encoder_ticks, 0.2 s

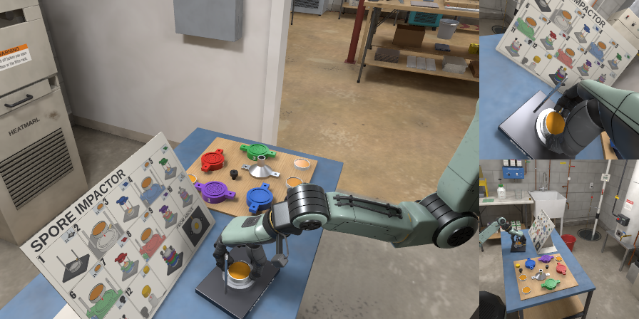R joints -74 0 112 -23 -82 36, 268 440 852, 0 0 -100, 81 58 1, 47, tips 20 22 149, 31 89 150, 8 88 149, -13 51 68. Torso joints 682. Base. Camera -191 699 1520, 72 -39 -57, -46 -89 3
1202,2043,3324,1792,1118,2457,47,20,22,149,31,89,150,8,88,149,-13,51,68,682,0,0,2048

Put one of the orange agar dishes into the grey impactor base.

1202,2043,3323,1793,1119,2457,32,20,28,148,30,86,150,8,85,149,-13,51,68,682,0,0,2048
